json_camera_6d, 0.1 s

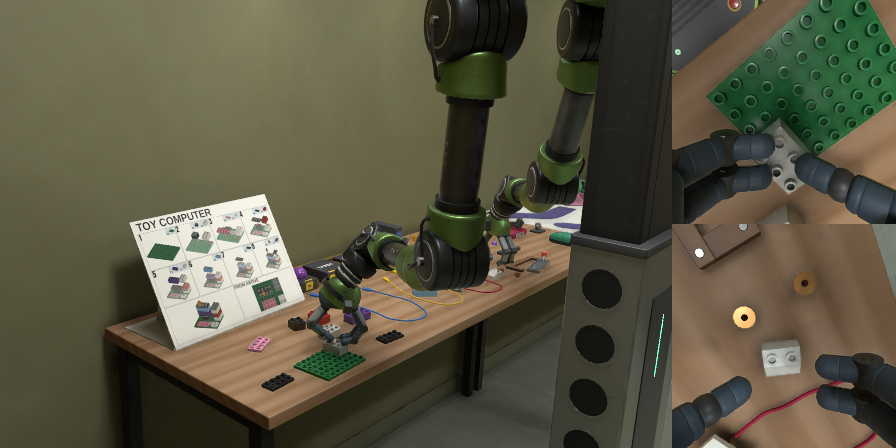R 470 115 2061, 1 98 19, 41 17 -90, 42, tips 0 -30 130, 12 29 131, -12 29 131. L 1 262 1532, -6 97 24, -99 -3 -13, 13, tips 0 16 126, 12 -14 129, -12 -14 129. Base. Camera 672, 2 -97 -26
{"right": {"position": [0.470, 0.115, 2.061], "rotation": [0.913, -0.085, 0.400, 0.408, 0.171, -0.897], "gripper": 0.042, "thumb": [0.000, -0.030, 0.130], "index": [0.012, 0.029, 0.131], "middle": [-0.012, 0.029, 0.131]}, "left": {"position": [0.001, 0.262, 1.532], "rotation": [0.119, 0.243, -0.963, -0.991, -0.034, -0.131], "gripper": 0.013, "thumb": [0.000, 0.016, 0.126], "index": [0.012, -0.014, 0.129], "middle": [-0.012, -0.014, 0.129]}, "base": [0.000, 0.000, 0.000]}

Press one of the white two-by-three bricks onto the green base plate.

{"right": {"position": [0.471, 0.115, 2.061], "rotation": [0.913, -0.084, 0.400, 0.408, 0.172, -0.896], "gripper": 0.042, "thumb": [0.000, -0.030, 0.130], "index": [0.012, 0.029, 0.131], "middle": [-0.012, 0.029, 0.131]}, "left": {"position": [-0.004, 0.249, 1.537], "rotation": [0.102, 0.242, -0.965, -0.993, -0.038, -0.115], "gripper": 0.013, "thumb": [0.000, 0.015, 0.127], "index": [0.012, -0.015, 0.129], "middle": [-0.012, -0.015, 0.129]}, "base": [0.000, 0.000, 0.000]}
